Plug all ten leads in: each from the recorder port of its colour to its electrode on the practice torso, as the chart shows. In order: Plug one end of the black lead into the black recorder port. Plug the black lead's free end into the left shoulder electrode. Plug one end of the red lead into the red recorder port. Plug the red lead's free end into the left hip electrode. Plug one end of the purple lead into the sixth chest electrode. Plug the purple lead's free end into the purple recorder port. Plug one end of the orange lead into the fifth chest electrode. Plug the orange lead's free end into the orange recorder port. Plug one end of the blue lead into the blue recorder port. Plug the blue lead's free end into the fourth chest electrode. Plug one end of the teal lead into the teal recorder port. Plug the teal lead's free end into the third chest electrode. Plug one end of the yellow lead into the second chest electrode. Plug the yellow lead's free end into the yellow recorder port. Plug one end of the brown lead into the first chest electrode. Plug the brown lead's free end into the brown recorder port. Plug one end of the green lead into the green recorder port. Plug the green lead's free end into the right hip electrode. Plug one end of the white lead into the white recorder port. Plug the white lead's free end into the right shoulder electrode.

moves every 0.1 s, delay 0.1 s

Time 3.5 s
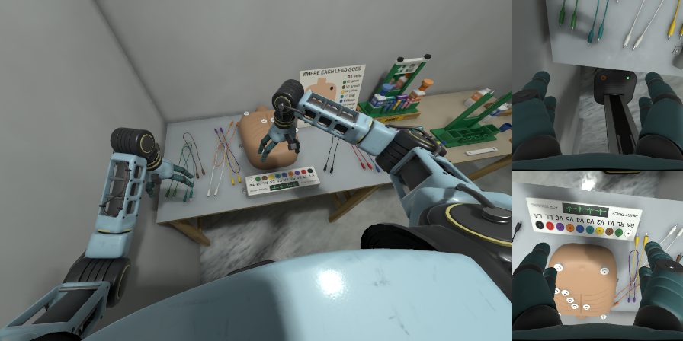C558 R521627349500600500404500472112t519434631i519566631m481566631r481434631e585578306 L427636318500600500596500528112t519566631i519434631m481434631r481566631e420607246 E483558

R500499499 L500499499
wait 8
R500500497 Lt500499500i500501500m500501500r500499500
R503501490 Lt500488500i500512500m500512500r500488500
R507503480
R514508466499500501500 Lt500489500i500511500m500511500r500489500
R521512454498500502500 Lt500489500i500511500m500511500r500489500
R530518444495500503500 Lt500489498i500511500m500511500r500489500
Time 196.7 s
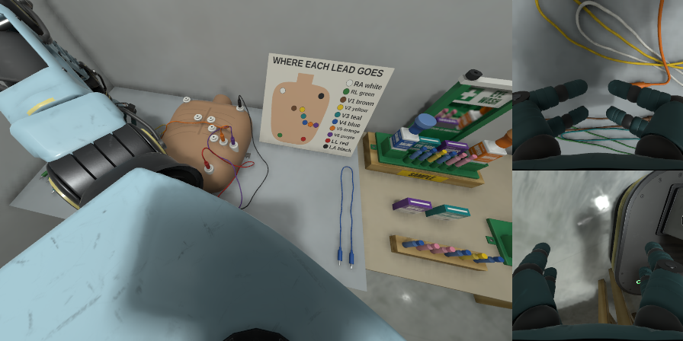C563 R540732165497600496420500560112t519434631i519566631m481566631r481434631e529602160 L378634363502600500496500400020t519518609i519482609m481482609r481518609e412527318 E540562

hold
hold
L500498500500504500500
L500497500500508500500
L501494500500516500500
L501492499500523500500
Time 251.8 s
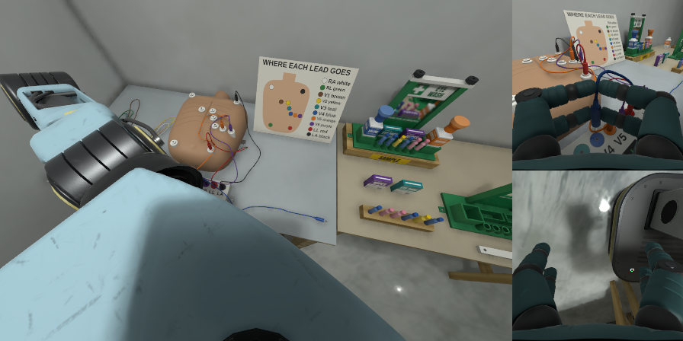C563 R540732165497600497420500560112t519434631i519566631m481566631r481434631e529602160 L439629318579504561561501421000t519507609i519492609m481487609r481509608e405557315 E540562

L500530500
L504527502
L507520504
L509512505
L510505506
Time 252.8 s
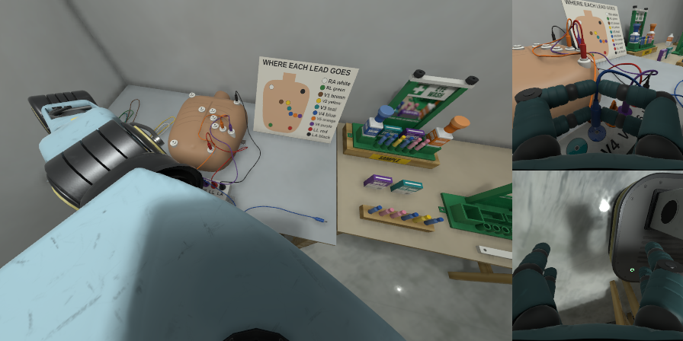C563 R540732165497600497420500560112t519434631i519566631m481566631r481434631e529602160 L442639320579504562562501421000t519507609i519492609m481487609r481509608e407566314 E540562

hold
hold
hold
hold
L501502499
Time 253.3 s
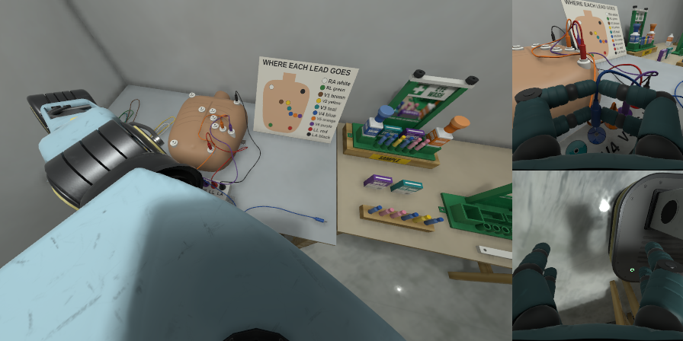C563 R540732165497600497420500560112t519434631i519566631m481566631r481434631e529602160 L442639321579504561561501421000t519507609i519492609m481487609r481509608e407566314 E540562

L501504499
L502506500
L503506501
L504504503
L505502504
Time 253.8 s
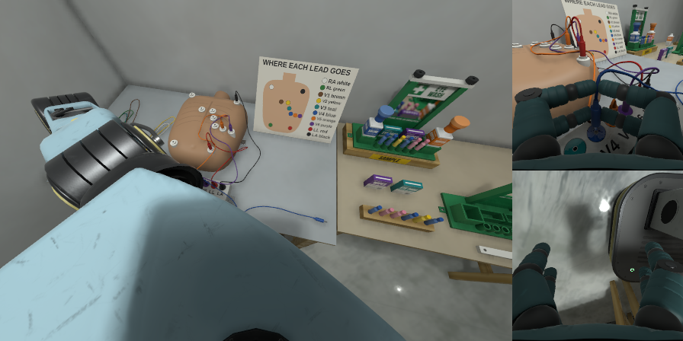C563 R540732165497600497420500560112t519434631i519566631m481566631r481434631e529602160 L442641321579504561561501421000t519507609i519492609m481487609r481509608e408567314 E540562

L506500505
L506500506
L505499505
hold
L501497499
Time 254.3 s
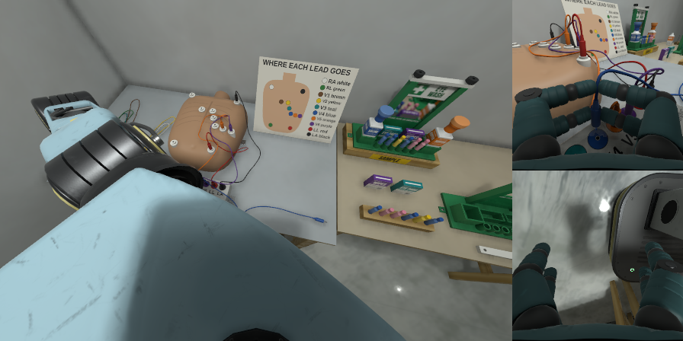C563 R540732165497600497420500560112t519434631i519566631m481566631r481434631e529602160 L444641323579504561561501421000t519507609i519492609m481487609r481509608e408567314 E540562

L498496496
L496494493
L495494493
L497495494
hold
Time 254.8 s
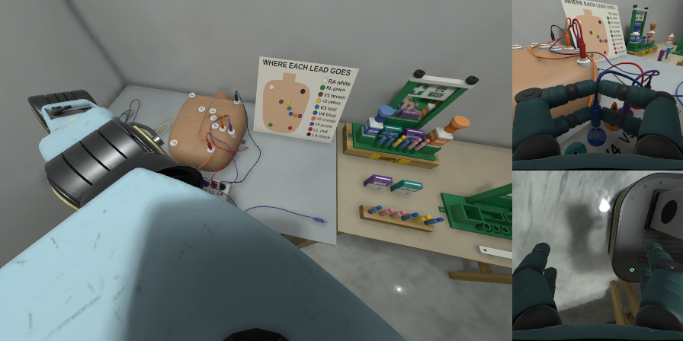C563 R540732165497600497420500560112t519434631i519566631m481566631r481434631e529602160 L443639321579504561561501421000t519507609i519492609m481487609r481509608e407566314 E540562

hold
hold
hold
hold
hold
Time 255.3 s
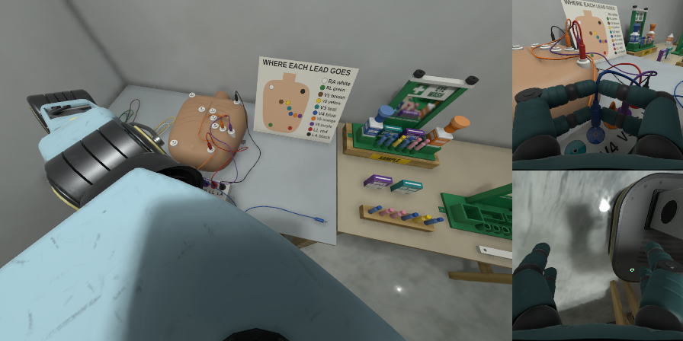C563 R540732165497600497420500560112t519434631i519566631m481566631r481434631e529602160 L442639320579504561561501421000t519507609i519492609m481487609r481509608e407566314 E540562

L501502501499500501500
L502504501498500502500
L502505501498500503500
L502506501498500503500
L502505500
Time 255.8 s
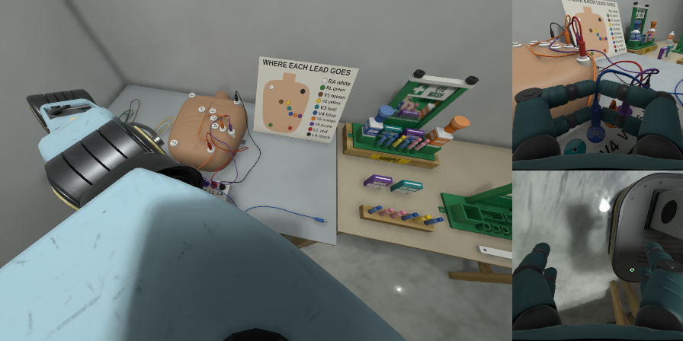C563 R540732165497600497420500560112t519434631i519566631m481566631r481434631e529602160 L443640321579506561561500421000t519507609i519492609m481487609r481509608e407566314 E540562

L501505500
L501505500
L501505500
hold
hold
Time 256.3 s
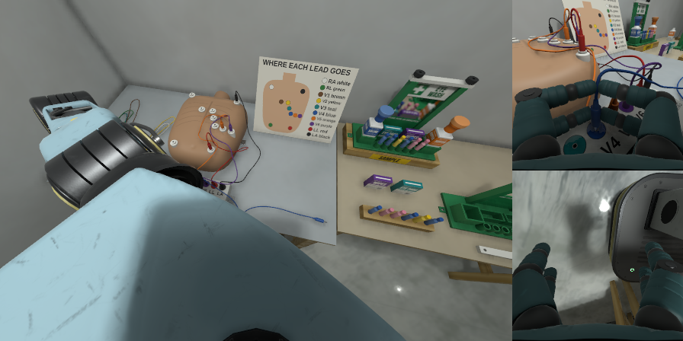C563 R540732165497600497420500560112t519434631i519566631m481566631r481434631e529602160 L443642321579508561561501421000t519507609i519492609m481487609r481509608e407567314 E540562

hold
hold
hold
hold
L500501500
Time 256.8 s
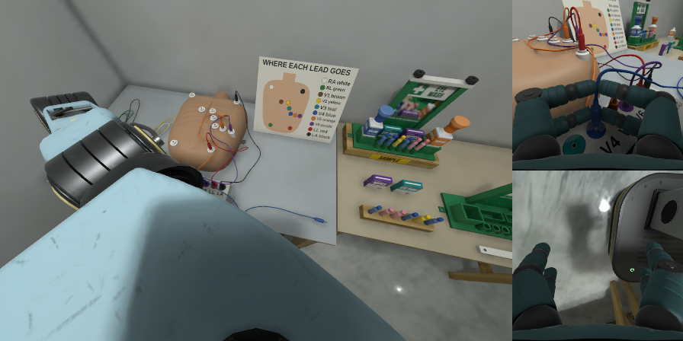C563 R540732165497600497420500560112t519434631i519566631m481566631r481434631e529602161 L443643321579508561561501421000t519507609i519492609m481487609r481509608e407567314 E540562

L500503499
L499505498
L499507499
L500508499
L500507500
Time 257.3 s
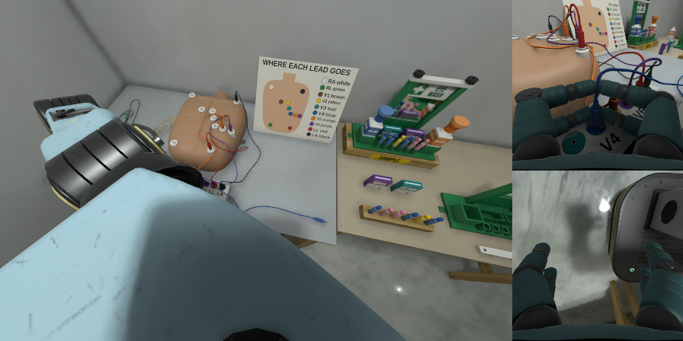C563 R540732165497600497420500560112t519434631i519566631m481566631r481434631e529602161 L442644321579508561561501421000t519507609i519492609m481487609r481509608e407568314 E540562

L500508500
L500508500
L500508500
hold
hold
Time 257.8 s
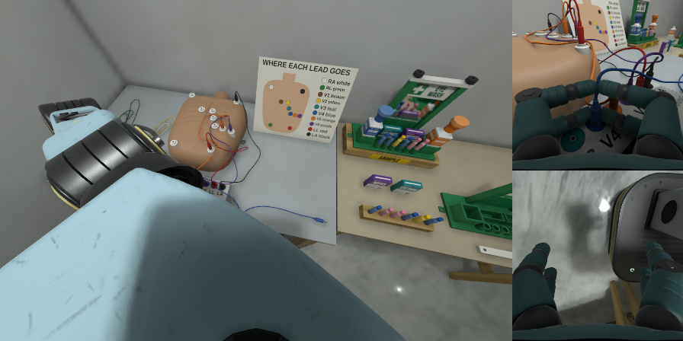C563 R540732165497600497420500560112t519434631i519566631m481566631r481434631e529602161 L442646321579508561561501421000t519507609i519492609m481487609r481509608e408570314 E540562

hold
L500500500i500516487
L500497500t500494494i500510491m500511491r500491493
L500496500t500503498i500499497m500502497r500501498
Lt500510500i500491500m500496500r500508501
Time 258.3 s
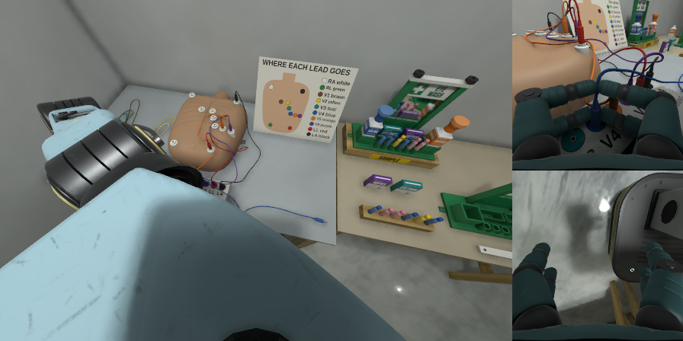C563 R540732165497600497420500560112t519434631i519566631m481566631r481434631e529602161 L442645320579509561561501421000t519507609i519492609m481487609r481509608e408570314 E540562

L497497497t500511501i500489501m500495500r500509501
L493497493t500510502m500495501r500508502
L489495490500501500500t500504501i500495501r500504501
L487490489500503500500i500499500m500499500r500501500
L489478493500513500500t500499500
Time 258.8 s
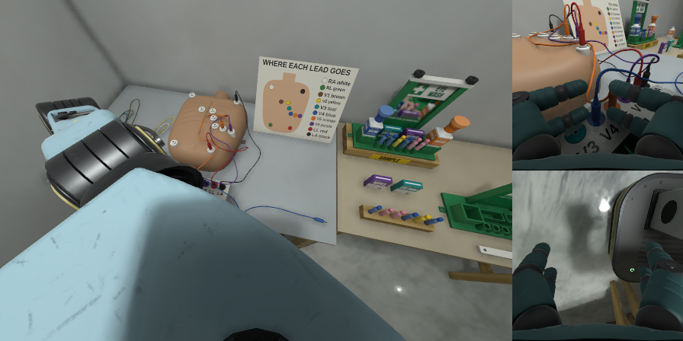C563 R540732165497600497420500560112t519434631i519566631m481566631r481434631e529602161 L440644319579508561561501421021t519519609i519482609m481482609r481518609e408570313 E540562

L493467497500523500500
L497463501500534501500
L499466502500540502500
L503475502499544504500
L507483501499545506500
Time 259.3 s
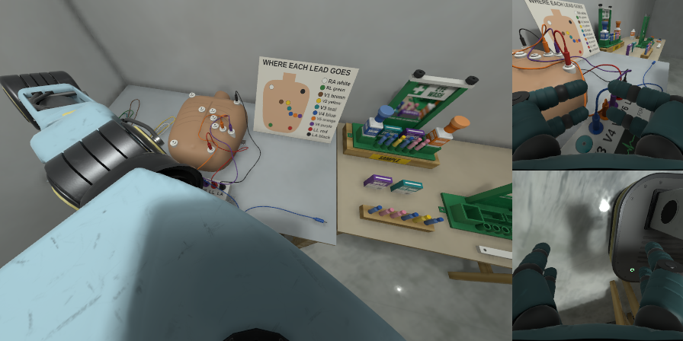C563 R540732165497600497420500560112t519434631i519566631m481566631r481434631e529602160 L438633317595509531531501405020t519518609i519482609m481482609r481518609e406557315 E540562

L514491500500545508500
L522495498501545511500
L530498496503544513500
L537498494505544515500e499476497
L542498494507543516500
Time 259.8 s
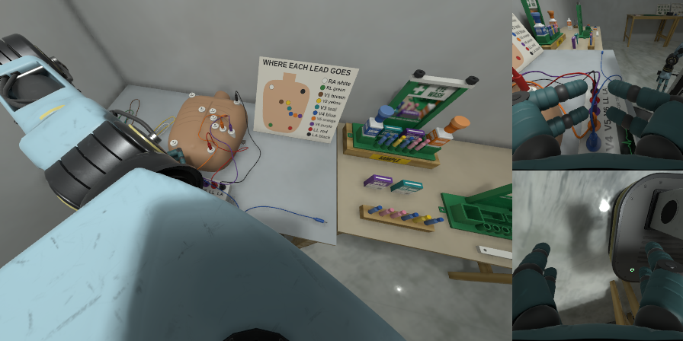C563 R540732165497600497420500560112t519434631i519566631m481566631r481434631e529602160 L445630314594520473473500404020t519518609i519482609m481482609r481518609e406545316 E540562

L546498493509543516500
L549499493512542515500
L552499492514542514500
L556498491516542512500
L558498490517542511500
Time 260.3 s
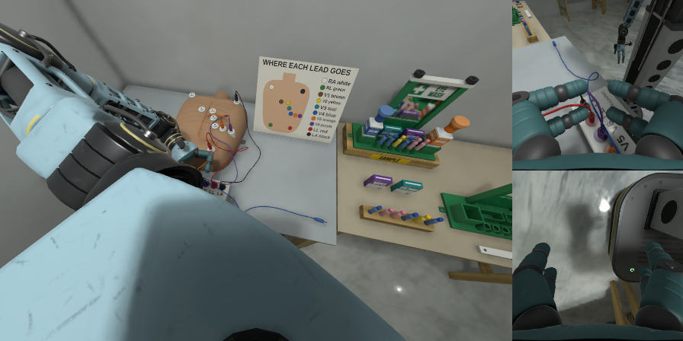C563 R540732165497600497420500560112t519434631i519566631m481566631r481434631e529602160 L462630310561541432425500434020t519518609i519482609m481482609r481518609e406541316 E540562

L559498489517541509500
L560498489518541507500
L560499488519541505500
L561499487519540503500
L562499486519540501500e560564525
